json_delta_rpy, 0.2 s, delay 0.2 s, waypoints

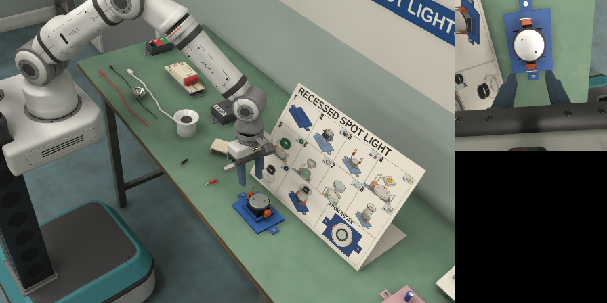R 349 -563 98, -2 -13 -99, -100 10 0, 42. Camera -342 -1278 1086, 48 56 -67, 78 -62 4

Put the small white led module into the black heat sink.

{"arm": {"position": {"x": 40.9, "y": 96.1, "z": 24.0}, "rotation": {"roll": 0.4, "pitch": -0.3, "yaw": 12.3}, "grip": 0.40}}
